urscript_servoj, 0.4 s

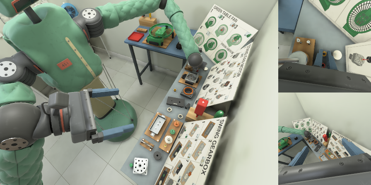R joints 59 34 -27 123 -100 78 6, 695 -61 524, 38 79 -48, 90 -43 0, 110. L joints 69 76 -95 107 -132 92 132, 631 656 24, -2 60 -80, 100 4 0, 14. Torso joints 707. Camera 880 -112 824, -49 32 -81, 73 65 -18
servoj([1.0269, 0.5927, -0.4726, 2.1490, -1.7403, 1.3660, 0.0996]) # right
rq_move(0) # right
servoj([1.2080, 1.3190, -1.6568, 1.8697, -2.3111, 1.5983, 2.3095]) # left
rq_move(223) # left
set_torso([0.707])

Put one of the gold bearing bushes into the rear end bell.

servoj([1.2224, 1.3354, -1.6431, 1.9083, -2.3191, 1.6087, 2.2659]) # left
rq_move(238) # left
